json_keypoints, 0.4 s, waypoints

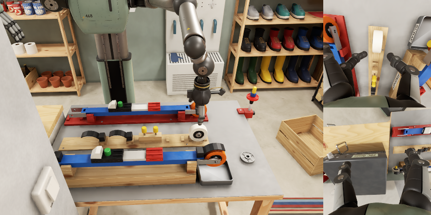R 505 -320 449, 0 0 -100, 0 100 0, 126, tips 0 -75 145, 23 74 147, 0 74 147, -23 74 147. L 656 446 140, -2 0 -100, 100 -1 -2, 47, tips 0 33 145, 23 -102 129, 0 -32 146, -23 -102 129. Base. Camera 1441 265 768, -81 3 -59, 4 100 -2
{"right": {"points": [504.9, -319.7, 569.3, 504.6, -392.6, 449.2, 504.7, -246.5, 449.3], "thumb": [0.0, -75.3, 145.1], "index": [23.0, 73.6, 146.7], "middle": [0.0, 73.6, 146.7], "ring": [-23.0, 73.6, 146.7]}, "left": {"points": [657.4, 445.7, 259.7, 689.1, 445.7, 139.2, 622.0, 446.5, 140.3], "thumb": [0.0, 33.2, 144.5], "index": [23.0, -102.2, 129.5], "middle": [0.0, -31.6, 146.3], "ring": [-23.0, -102.4, 129.2]}, "base": [0.0, 0.0, 0.000]}

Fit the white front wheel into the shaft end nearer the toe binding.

{"right": {"points": [503.4, -317.7, 570.2, 503.2, -390.7, 450.2, 503.2, -244.6, 450.2]}, "left": {"points": [655.6, 448.6, 242.9, 688.4, 448.8, 122.6, 620.8, 449.5, 123.2], "thumb": [0.0, 31.8, 144.5], "index": [23.0, -102.5, 129.2], "middle": [0.0, -31.0, 146.3], "ring": [-23.0, -102.6, 128.9]}, "base": [0.0, 0.0, -0.001]}
